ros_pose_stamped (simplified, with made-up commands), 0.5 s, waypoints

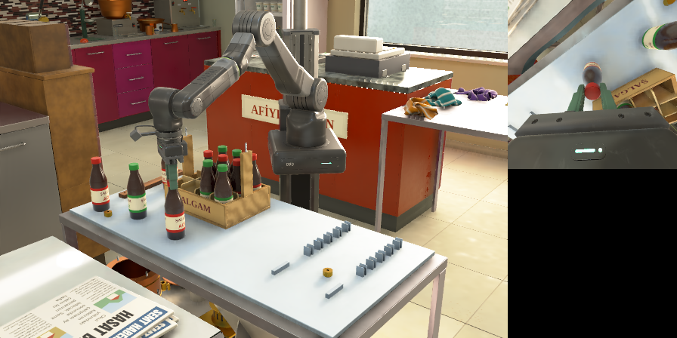R 582 -435 176, 0 0 -100, -95 -31 0, 28. Base. Camera 1999 -257 724, -94 3 -34, 4 100 -2
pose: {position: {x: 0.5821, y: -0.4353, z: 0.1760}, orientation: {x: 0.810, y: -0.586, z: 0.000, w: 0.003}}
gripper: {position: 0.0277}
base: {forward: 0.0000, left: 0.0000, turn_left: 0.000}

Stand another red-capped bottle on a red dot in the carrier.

pose: {position: {x: 0.5814, y: -0.4355, z: 0.1972}, orientation: {x: 0.810, y: -0.586, z: -0.001, w: 0.003}}
gripper: {position: 0.0000}
base: {forward: 0.0001, left: 0.0001, turn_left: 0.000}
